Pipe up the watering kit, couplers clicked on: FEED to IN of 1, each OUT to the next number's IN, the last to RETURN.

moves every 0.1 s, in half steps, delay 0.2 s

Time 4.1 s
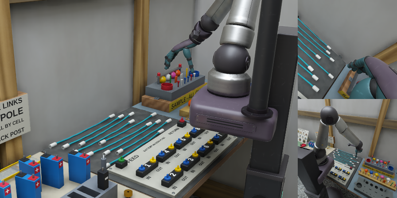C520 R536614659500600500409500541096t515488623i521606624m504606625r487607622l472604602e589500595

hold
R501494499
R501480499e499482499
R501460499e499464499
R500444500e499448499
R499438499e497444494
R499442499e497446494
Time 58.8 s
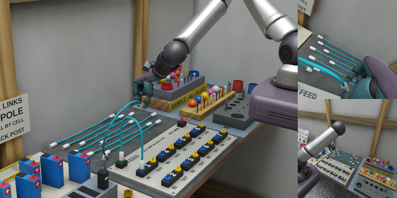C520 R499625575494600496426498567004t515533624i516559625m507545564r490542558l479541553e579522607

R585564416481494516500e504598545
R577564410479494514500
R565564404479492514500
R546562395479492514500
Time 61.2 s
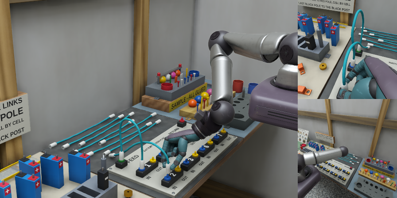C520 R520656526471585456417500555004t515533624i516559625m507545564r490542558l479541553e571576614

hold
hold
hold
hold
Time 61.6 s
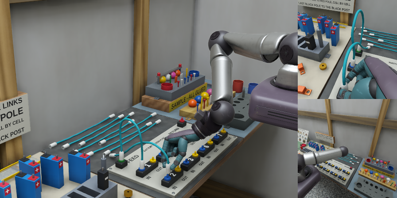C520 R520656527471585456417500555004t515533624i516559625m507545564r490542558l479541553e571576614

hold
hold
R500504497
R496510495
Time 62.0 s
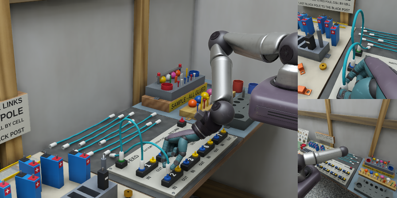C520 R520656527471585456417500555004t515533624i516559625m507545564r490542558l479541553e571576614

R496516495
R498518496503500500500
R500512497514500495500t502507499i501495499m500500501
R501504498527500488500
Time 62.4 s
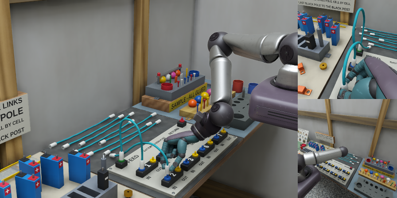C520 R520658526471585456417500555004t515533624i516559625m507545564r490542558l479541553e570577614

R501500498537502480500
R501500496541502478500t499507498i501492498e420478440
R501500496542502477500t498508498i501490497m500500499r500501499l500501499
R502500497544502478500t498509497i501489496m500500498
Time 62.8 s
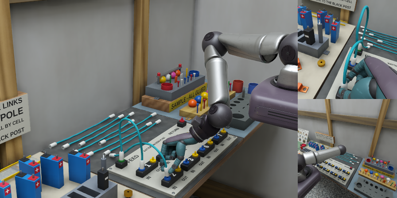C520 R520659526476591467417498555004t518534624i516561626m507545565r490542558l479541553e562575609

R502502497544502478500t499511497i502487496r500501499l500501499
R502502497540502480500t498512496i502487496r500501499l500500499e440496430
R504502498529500484500t499513496i503485495
R504502501t499514496
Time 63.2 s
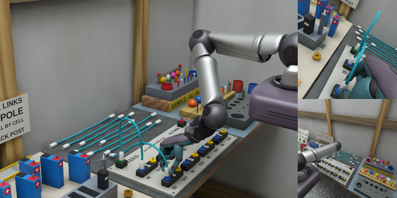C520 R520659526488599491417495556003t517534624i516559626m507545564r490543557l478542552e549572597

hold
Ri502484494
hold
hold
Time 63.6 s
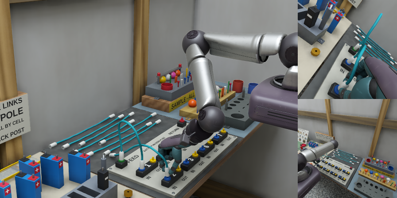C520 R520659526494600503417494555003t518534624i517560626m507545563r490543556l478542551e544572591

hold
R506502502t500518494i503481493
R506504502t501529487i505470485r500499500
R507512500t502535482i506464480
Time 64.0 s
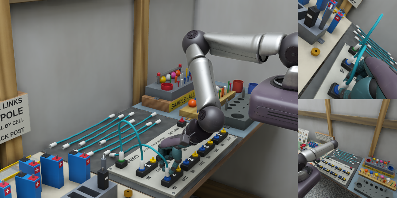C520 R520659526494600503417494555003t517534624i516559626m507545563r490543556l478542551e544572591

R506520502i506463479
R506528502r500501500
R505530504t502534483
R505528504
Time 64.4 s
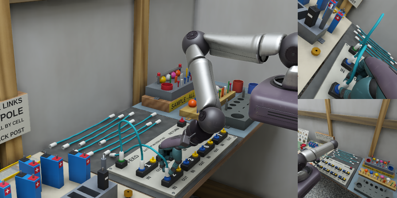C520 R520660526494600503417494555001t518536624i516559626m507545563r490542556l478541551e544573590

hold
R505520504
hold
hold
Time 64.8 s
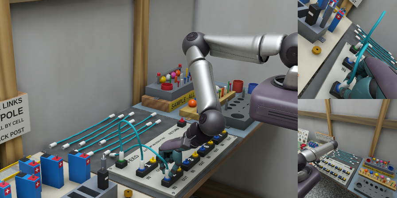C520 R520662526494600503417493555001t518536623i516559626m507545563r490543556l478542551e544573590

R503510502t501528488i506469485m500501499r500500499
R503502502t500520492i505476490e503506502
R502494501t499516495i503480493
R501488498t499513496i503483494
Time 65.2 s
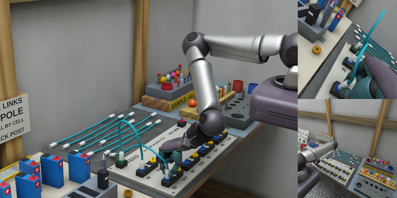C520 R520662526494600503417493555001t518536623i516559626m507545563r490543556l478542551e544573590

R501486498t499511496i503485495
Rt499509498i502488497
Ri502489497
hold
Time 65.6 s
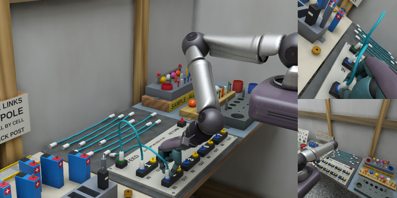C520 R520661526495600503417494555003t517534624i516559626m507546562r490543556l478541551e544573590

Rt499509497m500499501
Rr500500501
Rm499499502r500499501l501500501
R504494501t499508498i501489497
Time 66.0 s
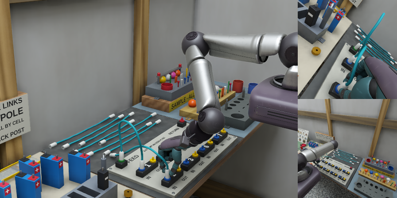C520 R520660525495600503417494555004t517534625i516560626m507545562r490543556l478541551e544573590

R506488505502492501500t499505499i501493498m500500502r500499502l500499501
R510478513504484501500t499499499i500500498m500500504r500499504l500499503
R517464530507470500500t499495500i500505499m500499509r500498508l501498507
R526454552510462500500t499494500i499506499l501499506e541416556
